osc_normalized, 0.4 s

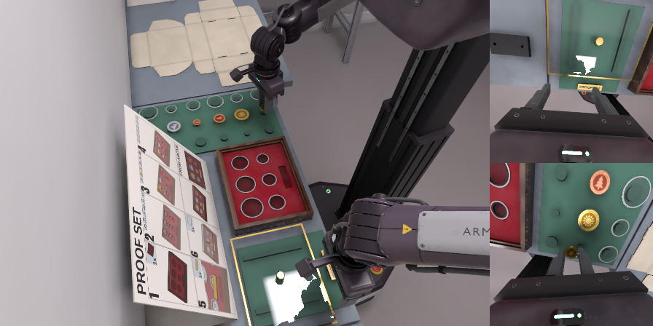R 238 -217 66, 0 0 -100, 15 -99 0, 25. L 313 308 99, 0 -1 -100, -15 -99 0, 81. Base. Camera 562 462 822, -21 -55 -81, -93 37 -1

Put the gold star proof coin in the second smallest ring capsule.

[0.170, 0.462, 0.024, 0.004, -0.007, -0.333, 0.72, 0.000, 0.000, 0.000, 0.000, 0.000, 0.000, -0.47, 0.000, 0.000, 0.000]
